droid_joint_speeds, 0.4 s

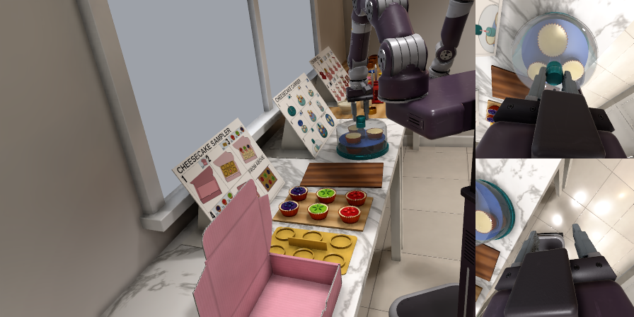R joints -8 2 75 84 -51 0 51, 425 -139 156, 33 5 -94, 13 -99 0, 69. L joints -10 41 30 80 0 29 -7, 481 117 143, -1 0 -100, -29 -96 0, 35. Torso joints 826. Base. Camera -912 774 686, 91 -9 -39, -17 -97 -17

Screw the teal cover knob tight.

[0.00, 0.00, 0.00, 0.00, 0.00, 0.00, 0.00, 0.27, -0.01, 0.00, 0.01, -0.01, -0.04, 0.01, -2.02, 0.78, 0.000, 0.000, 0.000, 0.000]
